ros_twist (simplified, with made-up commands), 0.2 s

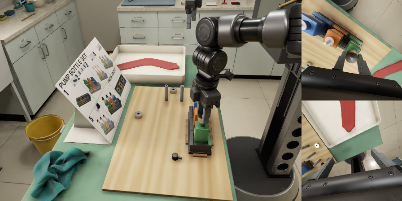R 421 -201 274, 0 0 -100, -31 -95 0, 110. L 440 397 156, 0 0 -100, -25 97 0, 33. Camera 577 1007 668, 5 -81 -59, -100 -3 -4

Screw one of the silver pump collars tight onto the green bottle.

right_twist: {linear: {x: 0.000, y: 0.000, z: 0.000}, angular: {x: 0.00, y: 0.00, z: 0.00}}
right_gripper: {position: 0.110}
left_twist: {linear: {x: 0.001, y: 0.000, z: -0.047}, angular: {x: 0.00, y: 0.00, z: 0.00}}
left_gripper: {position: 0.029}
